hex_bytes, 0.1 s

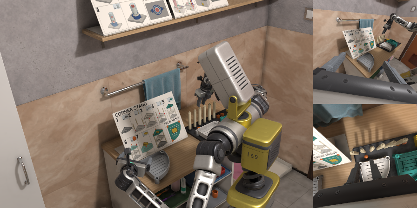R 216 968 1790, -18 94 27, 82 -1 57, 28. L -136 878 1160, 13 24 96, 97 17 -18, 110. Base. Camera 1171, -3 47 88, 100 6 0

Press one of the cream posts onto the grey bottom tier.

800800800800800800BDA80080080080080080000080080084E
